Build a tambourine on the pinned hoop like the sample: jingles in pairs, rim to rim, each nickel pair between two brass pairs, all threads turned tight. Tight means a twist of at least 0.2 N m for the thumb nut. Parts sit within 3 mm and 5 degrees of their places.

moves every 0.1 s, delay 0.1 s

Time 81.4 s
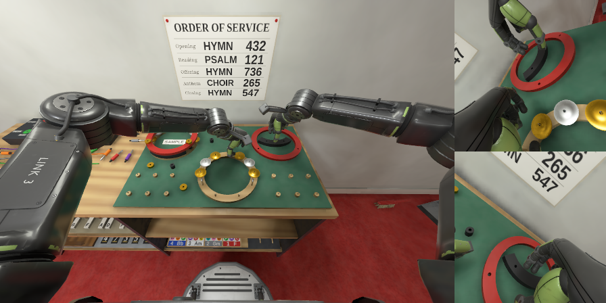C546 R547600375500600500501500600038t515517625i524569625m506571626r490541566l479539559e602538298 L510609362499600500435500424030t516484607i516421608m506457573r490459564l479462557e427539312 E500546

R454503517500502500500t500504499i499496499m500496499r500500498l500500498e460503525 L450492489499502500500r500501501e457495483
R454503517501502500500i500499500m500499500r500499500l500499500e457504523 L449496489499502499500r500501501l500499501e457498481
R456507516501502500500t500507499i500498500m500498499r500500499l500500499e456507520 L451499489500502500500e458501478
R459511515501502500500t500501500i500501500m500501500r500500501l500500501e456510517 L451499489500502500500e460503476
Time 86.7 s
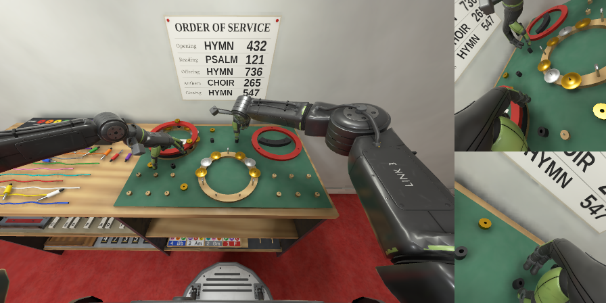C546 R511611390500600500508500600028t515525625i524568625m506568625r490540566l479539559e566546315 L444606349500600500429500429096t515512623i524395624m506394625r490460566l479461559e378542276 E500546

L501501499i500514501m500512500
L500501500t500489500i500511500m500512500
Lt500491500i500511500m500512500
L501500499t500489500i500511500m500512500
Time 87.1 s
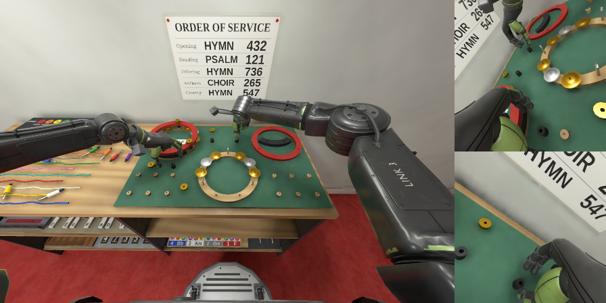C546 R511611390500600500508500600028t515525625i524568625m506568625r490540566l479539559e566546315 L444607349500600500429500429068t515494625i524412626m506409625r490460566l479461559e378542276 E500546

L501500499t500489500i500511500m500512500e503497504
L501500499t500491500i500512500m500512500
L501500500500500500500t500491500i500506500m500512500
Lt500496500i500506500m500505500
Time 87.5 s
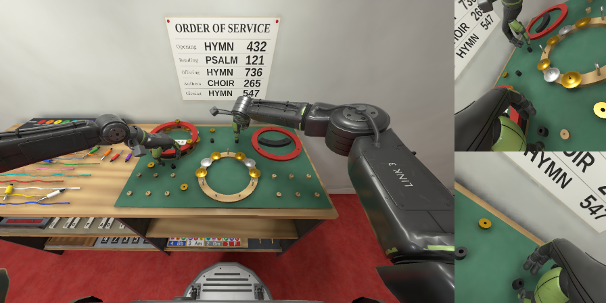C546 R511612390500600500508500600028t515525625i524568625m506568625r490540566l479539559e566546315 L444608349500600500429500429040t515481625i524427626m506425626r490460566l479461559e378542277 E500546

L500500500t500496500m500504500
R501498499 L500500500t500497499m500502499
L501500499t501492498i500504499m500505499r500500498l500500498
L501500499t500498500i500501500m500501500r500500501l501500500
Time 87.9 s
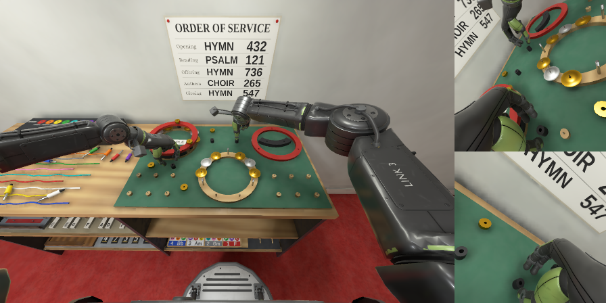C546 R511612390500600500508500600028t515525625i524568625m506568625r490540566l479539559e566546315 L444609349500600500429500429029t515476624i524431626m506431625r490460566l478461559e378542277 E500546

L501501499r500500501
Ll500500501
L500500500t500501500
L500500500
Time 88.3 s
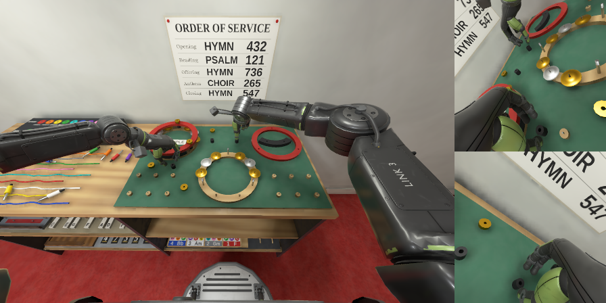C546 R511611390500600500508500600028t515525625i524568625m506568625r490540566l479539559e566546315 L444610349500600500429500429027t515474625i524432626m506432625r490460566l479461559e378543277 E500546

L501500499
L501501499
hold
L501501500
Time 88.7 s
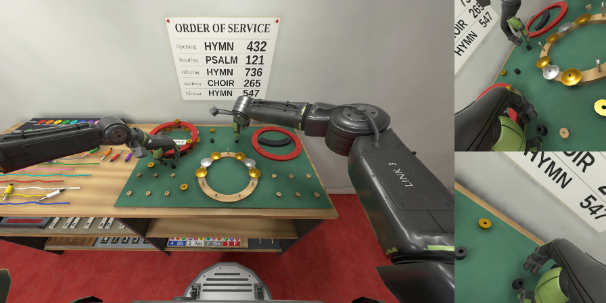C546 R511611390500600500508500600028t515525625i524568625m506568625r490540566l479539559e566546315 L444610350500600500429500429028t515475624i524432626m506432625r490460566l478461559e378543277 E500546

L501506499
L501511499
L501513499
L501512499
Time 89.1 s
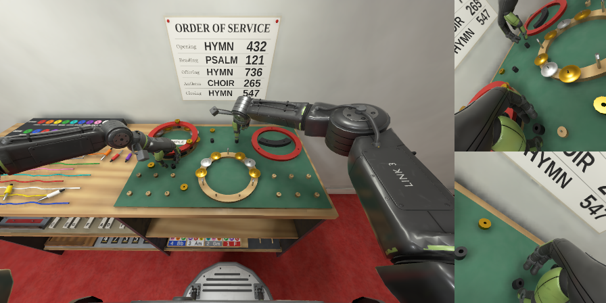C546 R511611390500600500508500600028t515525625i524568625m506568625r490540566l479539559e566546315 L444614350500600500429500429028t515475624i524432626m506432625r490460566l478461559e379544278 E500546

L500509499
L500505499
hold
hold
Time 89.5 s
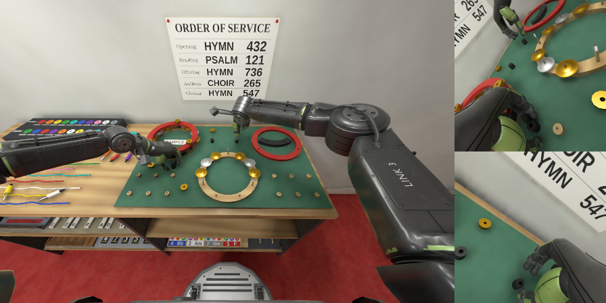C546 R511612390500600500508500600028t515525625i524568625m506568625r490540566l479539559e566546315 L444618350500600500429500429028t515475624i524432626m506432625r490460566l478461559e379546278 E500546

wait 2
Lt500495500i500506500m500505500
hold
Lt500495500i500507500m500505500
Lt500496500i500507500m500505500
Lt500496500m500505500
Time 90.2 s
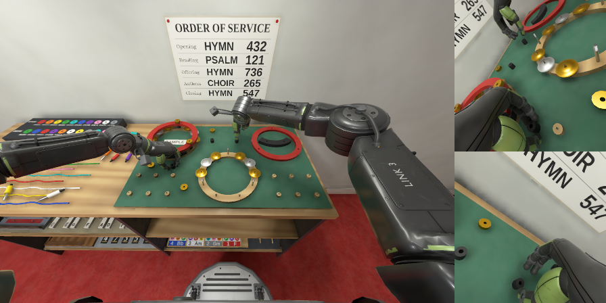C546 R511611390500600500508500600028t515525625i524568625m506568625r490540566l479539559e566546315 L444618350500600500429500429018t515470624i524438626m506437625r490460566l478461559e379546279 E500546

Lt500496500m500505500
Lt500498499i499503499m500501499
Lt501493497i499504498m500502498r500500498l501500499
L501498499t501492497i499505498r500500497l501500497
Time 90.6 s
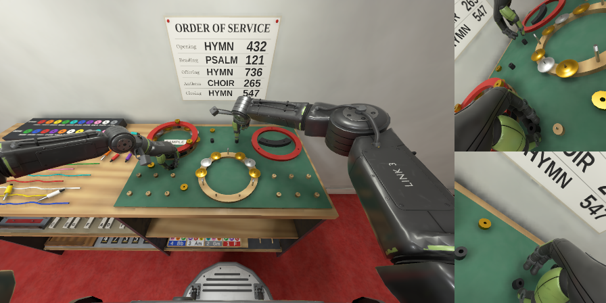C546 R511611390500600500508500600028t515525625i524568625m506568625r490540566l479539559e566546315 L444618350500600500429500429012t515468625i524443626m506441626r490460566l478461559e379546279 E500546

L502494499t501492498m500503499r500500497
L502488499500499500500r500500497l501500497
L505479497500494500500t500495499i499503499r500500497
L508471494500488500500r500500497l500500498
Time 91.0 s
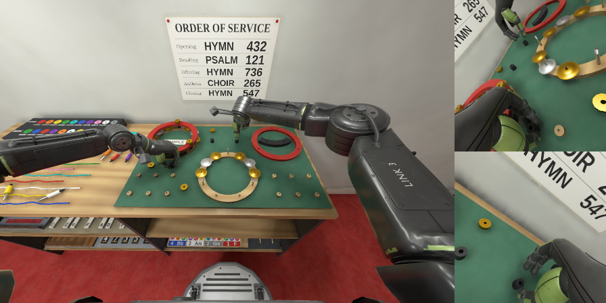C546 R511612390500600500508500600028t515525625i524568625m506568625r490540566l479539559e566546315 L444616350500600500430500429010t515467624i524444625m506440625r490460563l479461556e379545278 E500546

L513468491500484501500e501482498
L517470488500483501500t501494498r500499498l500499498e504481501
L523477485500482500500t501493498i500504499
L527484482499481500500t501492498m500504498r500499498l500499498
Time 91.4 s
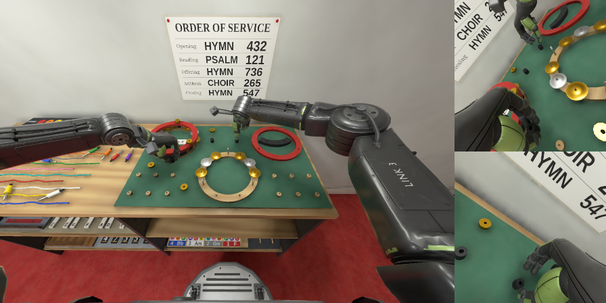C546 R511611390500600500508500600028t515525625i524568625m506568625r490540566l479539559e566546315 L449603346500600500447500415010t515467624i523444625m506440625r490460560l479460554e379538277 E500546

L530491481500481500500
L531496480500481500500r499499498
L531499479500481500500i499503499l500499499
L531499480500481500500
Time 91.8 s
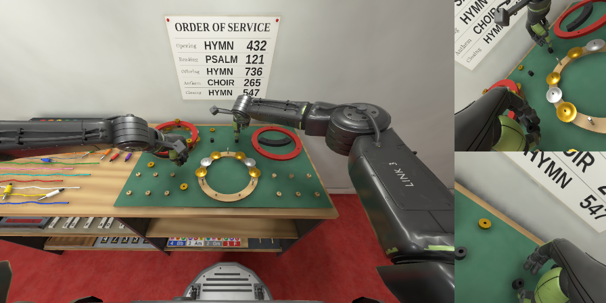C546 R511611390500600500508500600028t515525625i524568625m506568625r490540566l479539559e566546315 L461598338500600500473500404009t515466624i524445625m506440625r490459558l479459552e385533284 E500546

L530501480500482500500r500499499l500499499
L528503481500483500500e537492529
L523503484500486500500
L517502489500490500500
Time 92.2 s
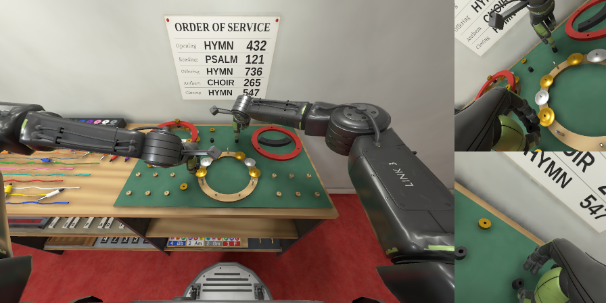C546 R511611390500600500508500600028t515525625i524568625m506568625r490540566l479539559e565546315 L474600330500600500500500400009t515467624i524444625m506440625r490458556l478458551e399531297 E500546

L509501493500495500500
hold
hold
hold
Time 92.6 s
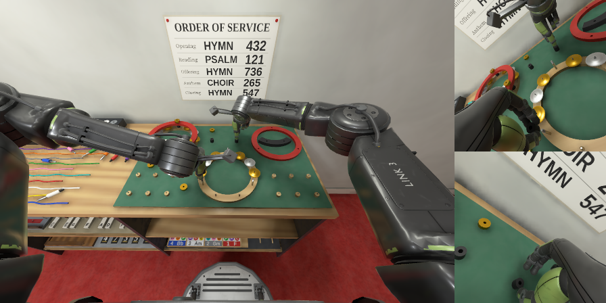C546 R511611390500600500508500600028t515525625i524568625m506568625r490540566l479539559e565546315 L478600327500600500509500400009t515467624i524444625m506440625r490457556l478458551e406530302 E500546

L501505501
L502511502
L502510501
L501504500
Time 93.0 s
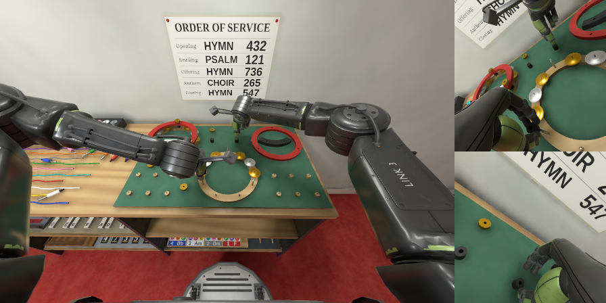C546 R511611390500600500508500600028t515525625i524568625m506568625r490540566l479539559e565546315 L478603327500600500509500400009t515467624i524444625m506440625r490457556l478458551e407532303 E500546

L500502499
L500503499
L500504499
L500503499
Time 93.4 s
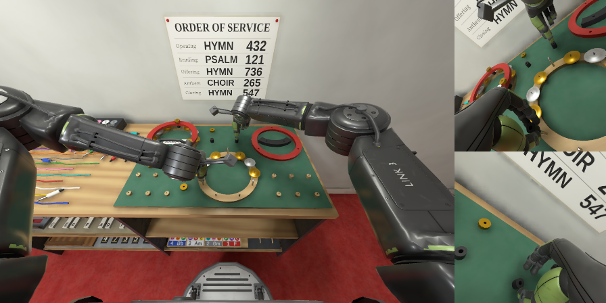C546 R511611390500600500508500600028t515525625i524568625m506568625r490540566l479539559e565546315 L479605327500600500509500400009t515467624i524444625m506440625r490457556l478458551e407533303 E500546

L500502499
hold
hold
hold
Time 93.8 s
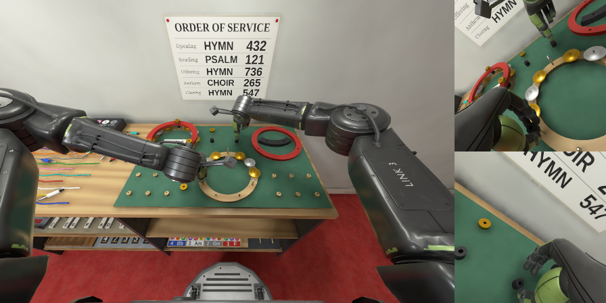C546 R511611390500600500508500600028t515525625i524568625m506568625r490540566l479539559e565546315 L479607327500600500509500400009t515467624i524444625m506440625r490457556l478458551e407534303 E500546

R501506498 L501505499
R501513497500500501500 L501512498
R501516497 L500515499
R501513498 L500515499e503507503
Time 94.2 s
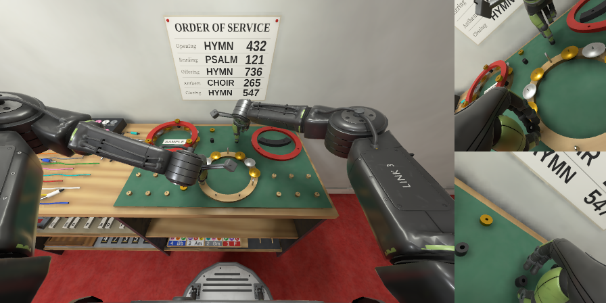C546 R511615390500600500508500600028t515525625i524568625m506568625r490540566l479539559e566548315 L479610327500600500509500400009t515466624i524444625m506440625r490457556l478458551e408536304 E500546

R500509499 L500511499
R500505499 L500506499
hold
L500500499
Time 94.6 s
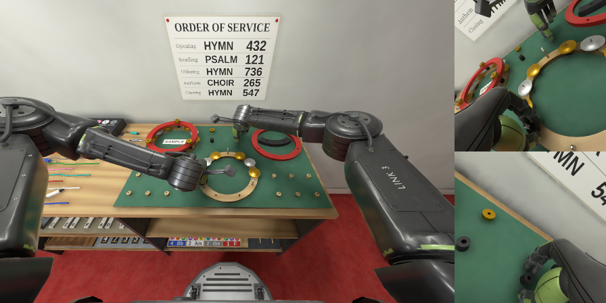C546 R511619389499600500508500600028t515525625i524568625m506568625r490540566l479539559e565551315 L479615327500600500509500400009t515466624i524444625m506440625r490457556l478458551e409539305 E500546

hold
hold
R500499499
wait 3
Rt500507500i500495500m500495500 Lt500496499i500501499m500502499
Lt500501500i500501500m500501500
Rt500506500i500495500m500495500 Lt500502500i500498500m500498500
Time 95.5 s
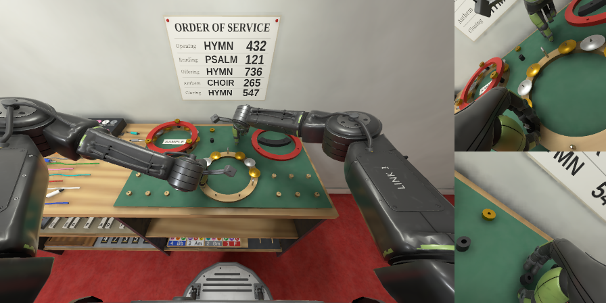C546 R511619389499600500508500600026t515526625i524567625m506567625r490540566l479539559e565551315 L479615327500600500509500400010t515467624i524444625m506440625r490457556l478458551e409539305 E500546

Rt500506499i500495500m500495500 Lt500504500i500496500m500496500
Rt500505500i500495500m500495500 Lt500508500i501487500m500491500r500501502l500501501
Rt500505500i500495500m500495500 Li499488500m500493500r500501504l500500503
Rt500502499i500499499m500499499 L500499499t500503500i499493500l500501503
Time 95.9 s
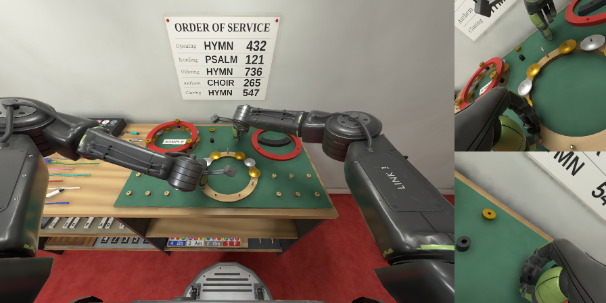C546 R511619389499600500508500600012t515533625i524561626m506561626r490540566l479539559e565551315 L478615327500600500509500400020t515472624i525438625m506435625r490458557l478458551e409539305 E500546

Rt501507497i499498499m500498498r500500498l500500499 Lr500501506l501502506
Rt501510497i499498499m500497498r500500497l501500497 Lr500501505
Rt501509497r500500497 Lr500501505l500500503
Rt500506498i500496499m500496499r500500497l501501497 L500495499r500500502l500500502
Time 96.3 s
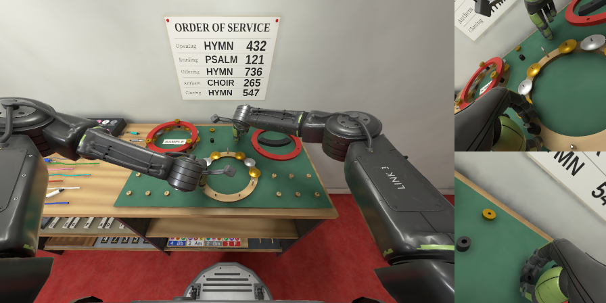C546 R511619389500600500508500600011t515535624i524560625m506561625r490540564l479539558e565551315 L478615327500600500509500400029t515475624i524431625m506431625r490459564l479461557e409539305 E500546

Rt500505499i500497499r500500497 L500489499r500500501
R501496499r500500497l500500498 L499480500
R501492499r500501498l500500498 L497471503
R501484496t500506498l500501498 L490470511
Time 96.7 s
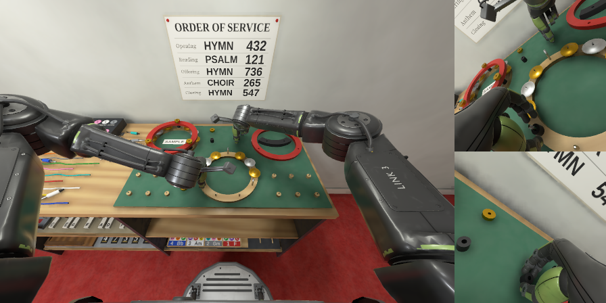C546 R511619389500600500508500600011t515534625i524560625m506561625r490540561l479540555e565550315 L478610327500600500509500400029t515475624i524431625m506431625r490460566l478461559e407536304 E500546

R501474492e507483498 L479476523500499500500
R502467485r499501499e513477496 L471484531
R504464477e519477494 L468492534500499500500
R507470467e523477492 L468498534
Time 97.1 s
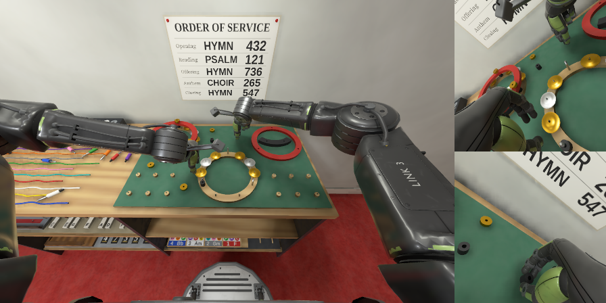C546 R512609386499600500508500600011t515534624i524560625m506561625r490541559l479541553e569544314 L470600337500600500510500400029t515475624i524431625m506431625r490460566l478461559e399532297 E500546

R509480458t501507498m500496498r500501499e527482490 L468499535500499500500
R510491453t501508498i499497499l500500499e528489489 L468499535
R511497451m500495498r500501498l500501499e525492489 L468500535500499500500
R511500451499500499500l500501499e523493489 L467500535
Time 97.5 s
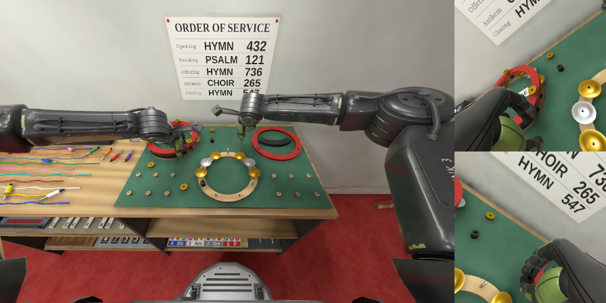C546 R515600370499600501508499600011t515534624i524560625m506560625r490542558l479541553e581536310 L455600353500600499511499401029t515475624i524431625m506431625r490460566l478461559e391534292 E500546

R510500451r500501498e520495490 L467500535501499500500
R510500451l500500499e518496490 L470501533
R510501451e518496490 L474502528501499501500
R510502454 L480503521
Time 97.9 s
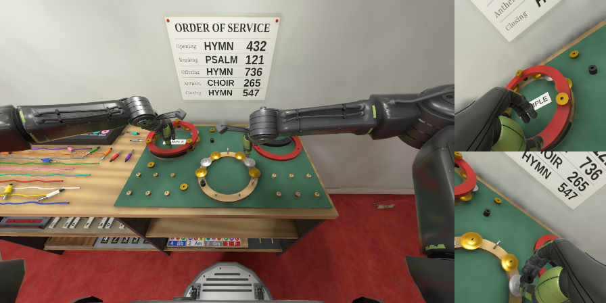C546 R519599348500600501508499600011t515534624i524559625m507560625r490543556l478542551e591533305 L441600369500600499512499401029t515475624i524431625m506431625r490460566l478461559e390536290 E500546

R509504459 L486502515
R507505468 L493501509
R505504477 L498499503
R503502486t500507498i500498500m499496499
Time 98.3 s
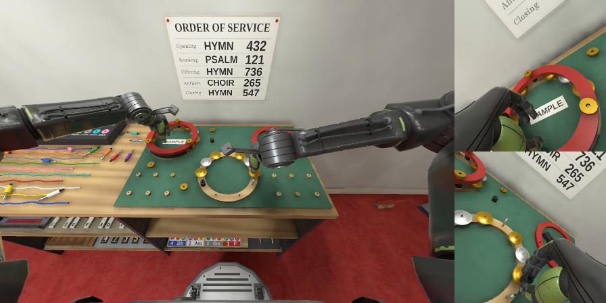C546 R523601331500600501508499600011t515534624i524559625m507560625r490543556l478542551e596533302 L434602377500600500513500401029t515475624i524431625m506431625r490460566l478461559e390538292 E500546

Rt500506499i500499500r500500501l501500501
Rr500499502 L500499499
Ri499498499l501499502
Rt500506498m500497498
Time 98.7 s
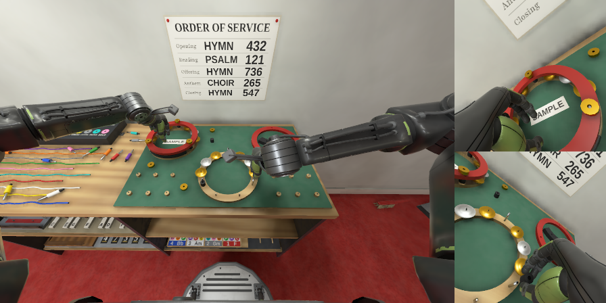C546 R524602328500600500508500600011t515534625i524560626m506561626r490543557l478542552e596533302 L434602377500600500513500401029t515475624i524431625m506431625r490460566l478461559e390538292 E500546

hold
hold
L502498498
hold
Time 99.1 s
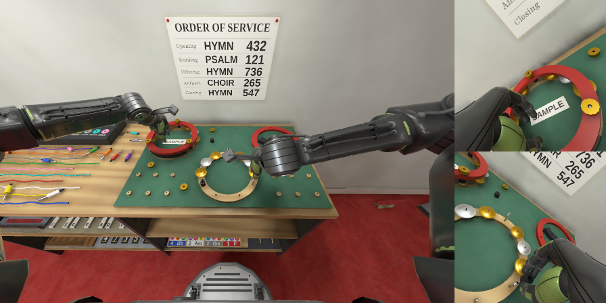C546 R524602328500600500508500600011t515534624i523560625m506561625r490542558l479541553e596533302 L434602377500600500513500401029t515475624i524431625m506431625r490460566l478461559e390538292 E500546

hold
hold
R499505497
R498510496e495503504
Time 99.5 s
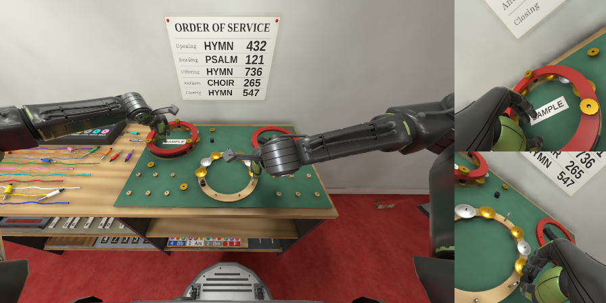C546 R524602328500600500508500600011t515534624i523560625m506561625r490542558l479541553e596533302 L434602376500600500513500401029t515475624i524431625m506431625r490460566l478461559e390538292 E500546

R499509497
R500504499
R500503499
R500503499
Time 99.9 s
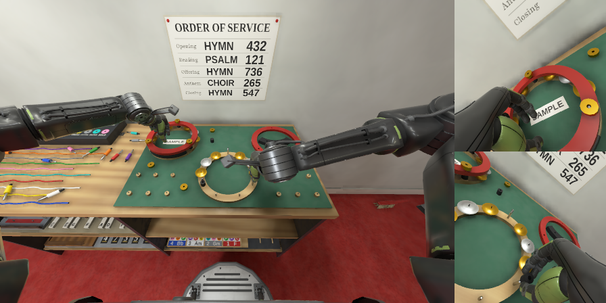C546 R523605327500600500508500600011t515534624i523560625m506561625r490542558l479541553e595535303 L434602377500600500513500401029t515475624i524431625m506431625r490460566l478461559e390538292 E500546

R501504499 L500499499
R501504499
hold
hold
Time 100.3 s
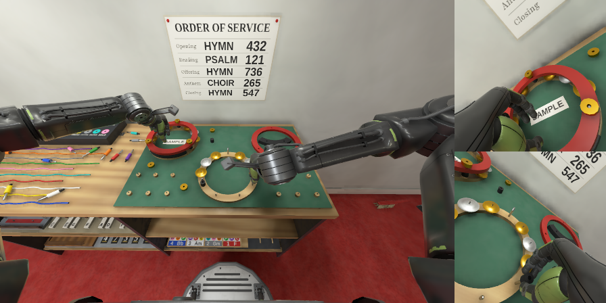C546 R523608327500600500508500600011t515534624i523560625m506561625r490542558l479541553e595536303 L434602377500600500513500401029t515475624i524431625m506431625r490460566l478461559e390538292 E500546

hold
R500505499
R500512500
R501516500
R501515499
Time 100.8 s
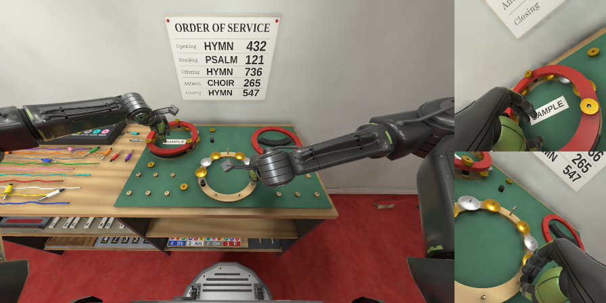C546 R523610328500600500508500600011t515534624i523560625m506561625r490542558l479541553e594538304 L434602377500600500513500401029t515475624i524431625m506431625r490460566l478461559e390538292 E500546

R501511499
R500507499
Rt499505498
R501500499
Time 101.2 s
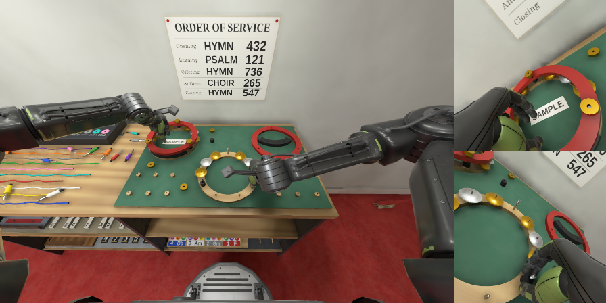C546 R523616327500600500508500600011t515534624i523560625m506561625r490542558l479541553e594542305 L434602376500600500513500401029t515475624i524431625m506431625r490460566l478461559e390538292 E500546

hold
hold
Rt500504499m500497499
Rt500501500i500499500m500499500
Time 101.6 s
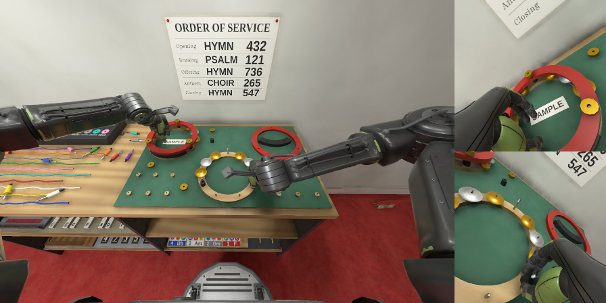C546 R523616327500600500508500600011t514534624i523560625m506561625r490542558l479541553e594542305 L434602377500600500513500401029t515475624i524431625m506431625r490460566l478461559e390538292 E500546

Rt500499500i500501500m500501500
Rt500497500i500504500m500503500
Rt500495500i500506500m500505500
Rt500493500i500506500m500506500r500500502l500499502
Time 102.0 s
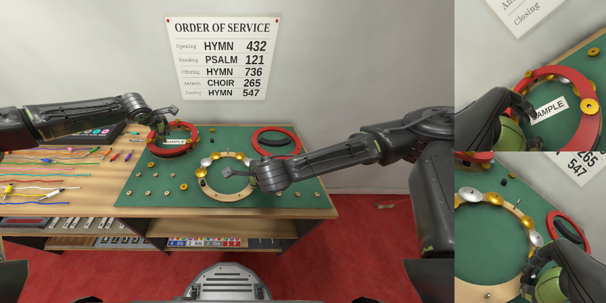C546 R523616327500600500508500600014t514532624i523561625m506562625r490542558l479541553e594542305 L434602377500600500513500401029t515475624i524431625m506431625r490460566l478461559e390538292 E500546

Ri500504500r500500504l500500503
Rt501497500l500499503
R500498499i500501500r500500502l500500503
R500492499r500500502
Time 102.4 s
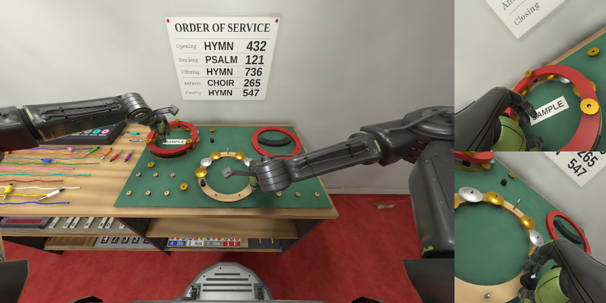C546 R523616327500600500508500600027t514526624i523567625m506568625r490542561l478540556e594542305 L434602377500600500513500401029t515475624i524431625m506431625r490460566l478461559e390538292 E500546

R500484500l500500502e500487498
R499475506500499500500r500500502
R497470514500498500500
R494478529500495500500r500499501l501500501
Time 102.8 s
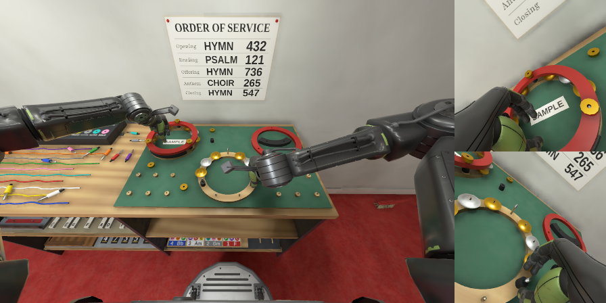C546 R523610329500600500508500600027t515526624i523568625m506568625r490542564l478540558e594537304 L434602377500600500513500401029t515475624i524431625m506431625r490460566l478461559e390538292 E500546

R491489542500493500500r500499501
R490495549500492500500l500499501e491499505
R490498550501492500500r500499501e487500507
R489498549501492500500e484504509
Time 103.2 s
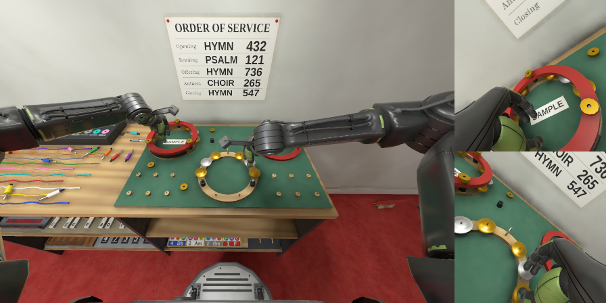C546 R519604346500600499498501600027t515526624i523568625m506568625r490541565l479539559e592535304 L434602377500600500513500401029t515475624i524431625m506431625r490460566l478461559e390538292 E500546

R489499548501492501500e482506510
R490499549501492501500l501500500
R490500550501493500500
R489502550501493500500
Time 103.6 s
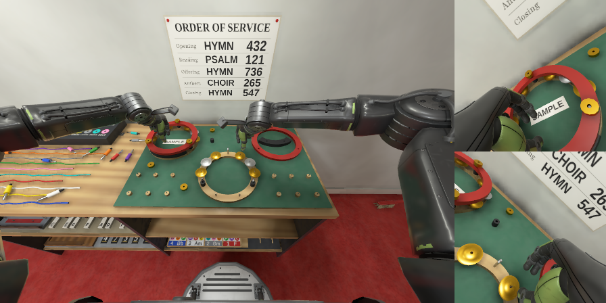C546 R514603368500600499486501599027t515526624i523568625m506568625r490540566l478539560e584537308 L434602376500600500513500401029t515475624i524431625m506431625r490460566l478461559e390538291 E500546

R490506547501492500500
R492512541501493501500
R494517533502494501500
R495516523502496500500
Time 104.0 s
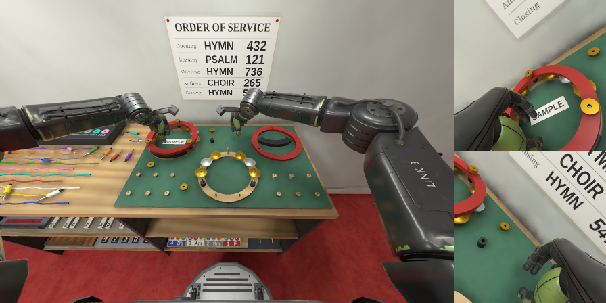C546 R509606388500600499475501597027t515526624i523568625m506568625r490540566l479539560e572544313 L434602376500600500513500401029t515475624i524431625m506431625r490460566l478461559e390538291 E500546

R497512513501497500500
R499506506
hold
hold
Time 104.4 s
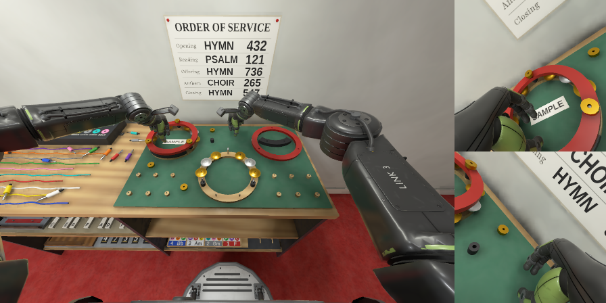C546 R508612396500600500470500596027t515526624i523568625m506568625r490540566l479539560e565550315 L434602376500600500513500401029t515475624i524431625m506431625r490460566l478461559e390538291 E500546

hold
B500500499
B500500490
B500500474
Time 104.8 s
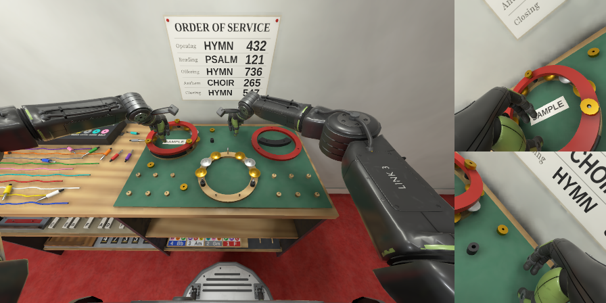C546 R508612396500600500470500596027t515526624i523568625m506568625r490540566l479539560e564551315 L434602376500600500513500401029t515475624i524431625m506431625r490460566l478461559e390538291 E500546

B500500457
B500500445
B500500439
B500500439
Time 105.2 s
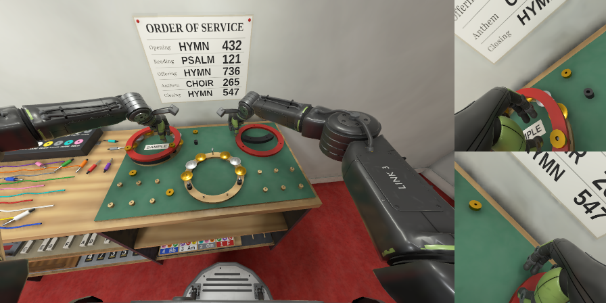C546 R508612396500600500470500596027t515526624i523568625m506568625r490540566l479539560e562551316 L434602376500600500513500401029t515475624i524431625m506431625r490460566l478461559e389538289 E500546

B500500446
B500500458
B500500474
hold
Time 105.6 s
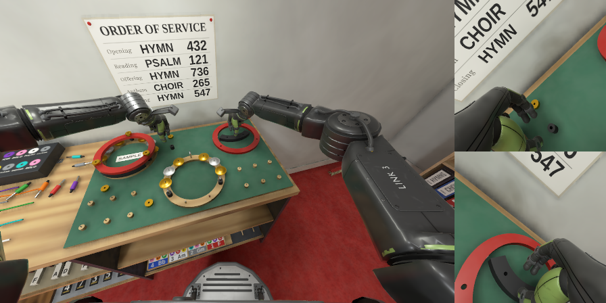C546 R507612396500600500470500596027t515525624i523568625m506568625r490540566l479539560e563551315 L434602376499600500513500401029t515475624i524431625m506431625r490460566l478461559e389538290 E500546

hold
L500507499 B500500500
L501515499
L502518499
